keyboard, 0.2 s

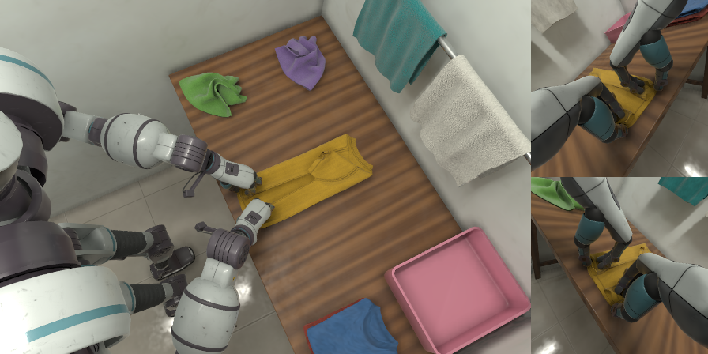R -33 1126 251, 3 100 4, 59 -5 80, 24, tips 21 33 154, 30 78 154, 6 78 154. L -74 1125 352, 6 100 -1, -100 6 5, 16, tips 21 -38 154, 30 -75 155, 6 -75 154. Base. Camera 1148, 0 94 33, 100 0 0

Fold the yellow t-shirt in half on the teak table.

R> d1 w2 x9 thumb 0 2 -1 index 0 -3 0 middle 0 -3 0 L> d3 w1 x10 thumb 0 -3 0 index 0 5 -1 middle 0 3 0
